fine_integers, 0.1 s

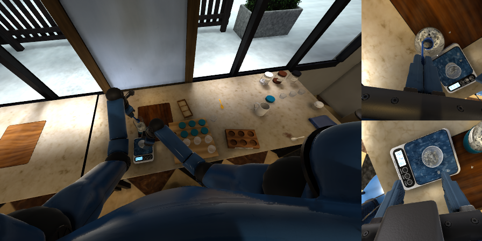R 460 139 159, 8 42 -91, 98 -18 0, 66. L 631 214 233, 17 -3 -98, -72 -68 -10, 6. Base. Head -10 57. Camera 99 -12 922, 53 -10 -84, -18 -98 0
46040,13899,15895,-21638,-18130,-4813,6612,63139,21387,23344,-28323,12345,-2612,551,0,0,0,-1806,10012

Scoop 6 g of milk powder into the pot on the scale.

46058,13895,15902,-21631,-18128,-4814,6612,63908,20337,20819,-27815,12250,-708,0,-6,1,-3,-1806,10000
